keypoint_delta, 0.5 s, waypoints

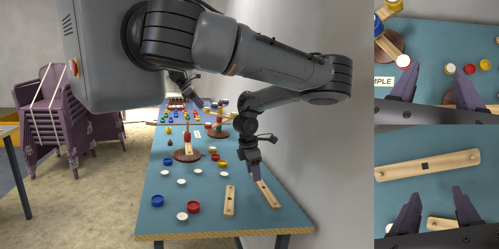R 262 445 721, 26 97 2, 8 0 -100, 50. L 79 283 1162, 64 76 -5, -7 0 -100, 54. Base. Camera 1336, 0 33 95, 100 -1 0

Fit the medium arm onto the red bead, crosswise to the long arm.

R499500500 L499500500 B484509604
